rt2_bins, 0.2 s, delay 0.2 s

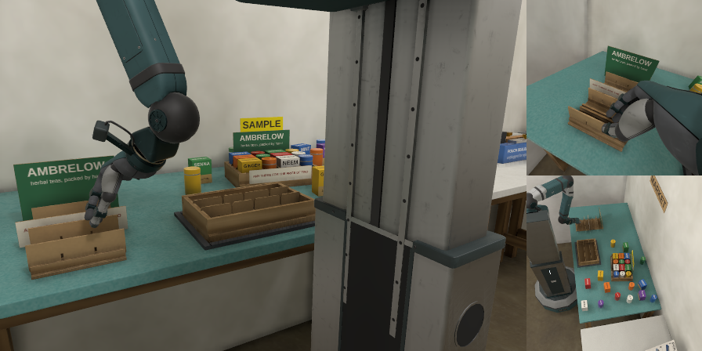R 295 -310 91, 49 -1 -87, -2 -100 0, 13, tips 15 33 125, 21 61 125, 5 60 125. Base. Camera 367 372 322, -50 -83 -25, -86 52 0

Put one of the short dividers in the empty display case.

0 128 128 128 128 128 128 222 128 128 128 128 128 128 128 128 128 134 128 127
